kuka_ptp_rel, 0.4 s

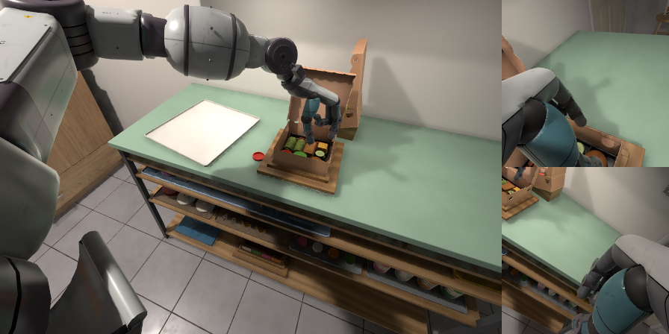R joints 148 81 -96 141 -96 70 -138, 522 -250 292, 1 0 -100, 93 38 1, 22, tips 21 36 153, 30 80 154, 6 79 154. L joints 138 66 -115 102 111 -40 8, 743 281 151, -17 -32 -93, -91 42 2, 31, tips 22 -23 154, 22 -94 155, 9 -54 93. Torso joints 366. Base. Head 44 44. Camera 216 57 539, 52 50 -69, 69 -72 0

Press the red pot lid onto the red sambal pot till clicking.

L: GRIP(82.1)
L: SET_thumb({thumb_x -0.8, thumb_y 35.9, thumb_z -1.8})
L: SET_index({index_x 0.0, index_y -32.4, index_z -1.7})
